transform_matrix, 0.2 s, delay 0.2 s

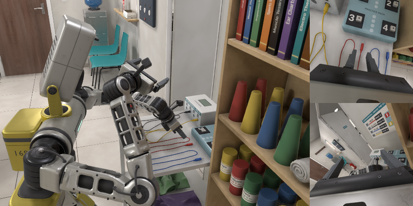R 370 42 1301, 49 87 -7, 77 -47 -42, 110. L 518 241 913, 55 16 -82, 29 -96 0, 30. Base. Camera 347 -863 1635, 3 89 -45, 100 -4 1
right matrix: 0.399 0.773 0.494 0.370 -0.154 -0.474 0.867 0.042 0.904 -0.422 -0.070 1.301; gripper: 0.110
left matrix: 0.781 0.287 0.554 0.518 0.235 -0.958 0.165 0.241 0.578 0.001 -0.816 0.913; gripper: 0.030
base: 0.000 0.000 0.000

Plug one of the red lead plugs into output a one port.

right matrix: 0.399 0.773 0.493 0.370 -0.154 -0.474 0.867 0.042 0.904 -0.422 -0.070 1.301
left matrix: 0.783 0.285 0.553 0.518 0.234 -0.959 0.162 0.239 0.576 0.003 -0.817 0.903
